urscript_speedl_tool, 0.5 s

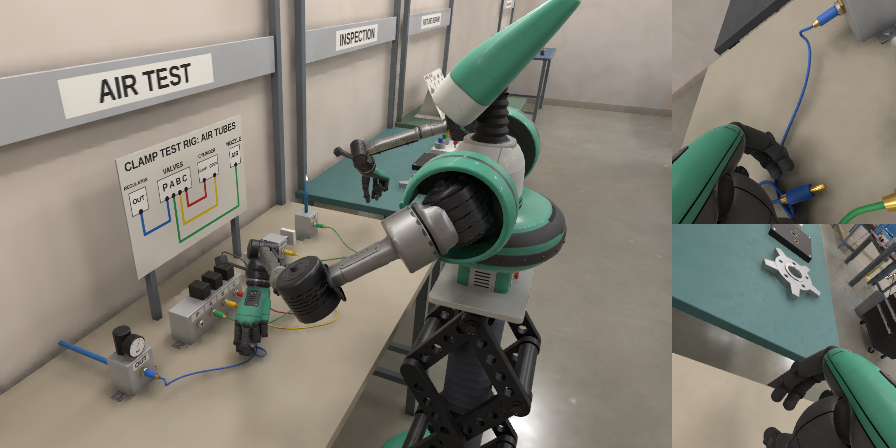R 135 676 1613, 0 100 1, 65 -1 76, 24, tips 15 27 124, 24 67 126, 7 66 125, -10 41 66, -22 39 59. L -197 779 953, 1 100 0, 15 0 99, 42, tips 15 -18 124, 24 -75 125, 6 -75 125, -10 -40 66, -21 -39 60. Base. Camera 798, 1 44 90, 100 -1 0

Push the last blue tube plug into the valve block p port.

speedl(in_tool([0.000, 0.000, 0.000, 0.00, 0.00, 0.00]), a=5) # right
rq_move(190) # right
set_thumb([0.000, 0.000, 0.000]) # right
set_index([0.000, 0.000, 0.000]) # right
set_middle([0.000, 0.000, 0.000]) # right
set_ring([0.000, 0.000, 0.000]) # right
set_little([0.000, 0.000, 0.000]) # right
speedl(in_tool([0.001, 0.001, 0.008, 0.00, 0.00, 0.00]), a=5) # left
rq_move(150) # left
set_thumb([0.002, -0.006, 0.001]) # left
set_index([0.000, 0.005, 0.000]) # left
set_middle([0.000, 0.005, 0.000]) # left
set_ring([0.000, 0.000, 0.000]) # left
set_little([0.000, 0.000, 0.000]) # left
set_base([0.000, 0.000, 0.000])
